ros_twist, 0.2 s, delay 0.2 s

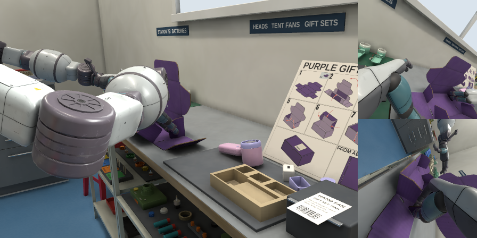R 766 -101 36, 59 0 -80, 0 100 0, 0, tips 21 49 153, 29 67 154, 6 65 154. L 733 241 112, 3 -87 -50, -100 0 -6, 119, tips 22 44 131, 30 -160 130, 6 -160 131. Base. Camera 283 -1086 368, 44 86 -26, 88 -47 -6

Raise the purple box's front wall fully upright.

right_twist: {linear: {x: 0.000, y: 0.000, z: 0.000}, angular: {x: 0.00, y: 0.00, z: 0.00}}
right_gripper: {position: 0.000}
right_thumb: {thumb_x: 0.000, thumb_y: 0.000, thumb_z: 0.000}
right_index: {index_x: 0.000, index_y: 0.000, index_z: 0.000}
right_middle: {middle_x: 0.000, middle_y: 0.000, middle_z: 0.000}
left_twist: {linear: {x: -0.014, y: -0.116, z: -0.101}, angular: {x: -0.07, y: -0.01, z: 0.05}}
left_gripper: {position: 0.119}
left_thumb: {thumb_x: 0.000, thumb_y: 0.000, thumb_z: 0.000}
left_index: {index_x: 0.000, index_y: 0.000, index_z: 0.000}
left_middle: {middle_x: 0.000, middle_y: 0.000, middle_z: 0.000}
cmd_vel: {linear: {x: 0.000, y: 0.000}, angular: {z: 0.00}}
